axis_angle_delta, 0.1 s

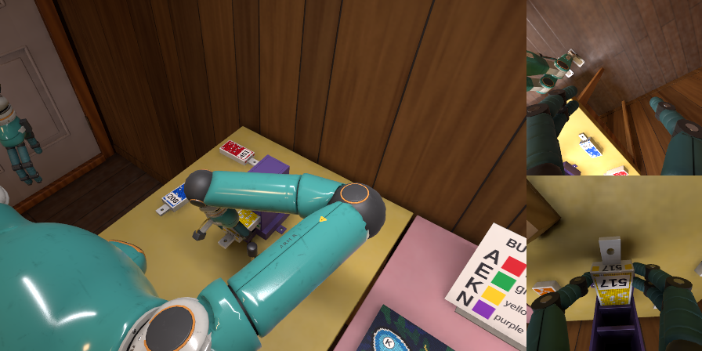R 409 -78 85, 32 -4 -95, 16 99 1, 50, tips 0 -36 145, 12 31 147, -12 31 146. L 281 459 170, 3 -4 -100, 68 73 -1, 102, tips 0 60 146, 12 -59 147, -12 -59 147. Base. Camera -21 -403 832, 61 34 -72, 49 -87 0

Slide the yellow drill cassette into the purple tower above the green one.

right position: 1.9 -0.3 0.0; rotation: 0.30 -0.95 0.01 0.1; gripper: 3.5; thumb: 0.0 2.8 -0.9; index: 0.0 -2.3 -0.6; middle: 0.0 -2.3 -0.6
left position: 0.0 0.0 0.0; gripper: 10.2; thumb: 0.0 0.0 0.0; index: 0.0 0.0 0.0; middle: 0.0 0.0 0.0
